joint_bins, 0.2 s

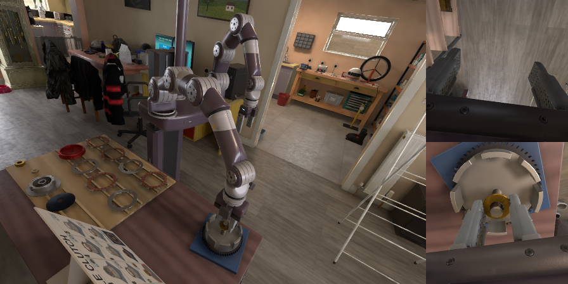R joints 13 60 14 58 0 48 71, 569 -312 97, -1 0 -100, 99 10 -1, 34. L joints -16 4 22 123 0 31 17, 333 108 238, 0 0 -100, 0 100 0, 94. Torso joints 787. Base. Camera 750 -718 665, -50 70 -51, 75 65 15

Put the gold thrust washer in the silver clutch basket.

128 136 129 124 126 122 128 0 128 128 128 128 128 128 128 255 128 128 128 128
